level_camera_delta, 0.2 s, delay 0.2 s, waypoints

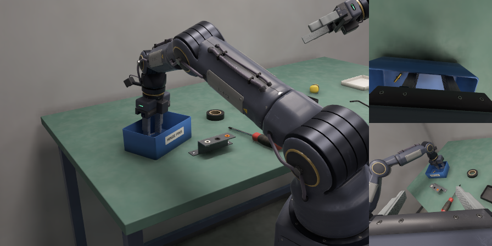R 333 194 1073, -90 43 -6, 14 42 89, 110. L -113 487 1111, -9 99 7, 55 -1 83, 47. Camera 510, -1 38 92, 100 3 0

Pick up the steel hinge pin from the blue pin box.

R500500499500500500500 L500504501498500499482
